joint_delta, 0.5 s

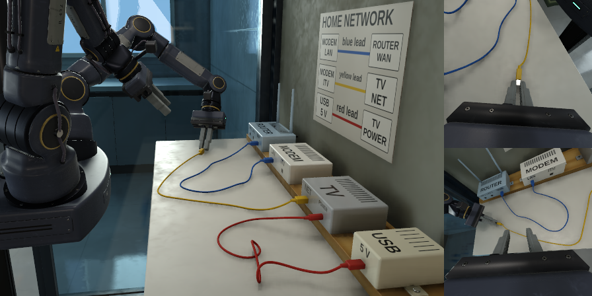R joints -53 18 12 129 107 -45 128, 333 49 189, 66 18 -73, -8 -95 -31, 35. L joints 30 49 21 81 -8 71 56, 471 235 18, -27 -53 -80, -89 46 0, 8. Torso joints 461. Base. Camera 252 -972 372, 22 93 -28, 97 -22 0

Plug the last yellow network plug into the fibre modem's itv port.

R502507496500489505508500 L499475517520501493472492
